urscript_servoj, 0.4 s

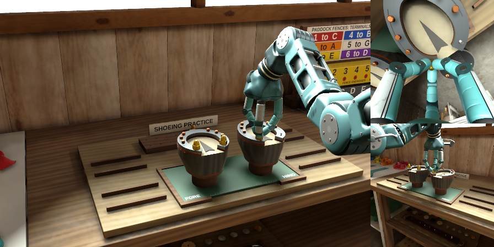R joints 6 45 74 20 -83 153, 652 -25 1035, 0 0 -100, -90 -43 0, 6, tips 0 -11 151, 8 4 150, -11 7 151. Torso joints 754. Base. Camera -138 412 1417, 89 -26 -38, -28 -96 0
servoj([0.1051, 0.7768, 1.2960, 0.3419, -1.4550, 2.6630])
rq_move(245)
set_thumb([0.000, -0.011, 0.151])
set_index([0.008, 0.004, 0.150])
set_middle([-0.011, 0.007, 0.151])
set_torso([0.754])
set_base([0.000, 0.000, 0.0000])

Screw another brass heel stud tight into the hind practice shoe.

servoj([0.0956, 0.7657, 1.3102, 0.3113, -1.4466, 2.7081])
rq_move(201)
set_thumb([0.000, -0.025, 0.153])
set_index([0.022, 0.013, 0.152])
set_middle([-0.021, 0.012, 0.153])
set_base([0.000, 0.000, -0.0001])
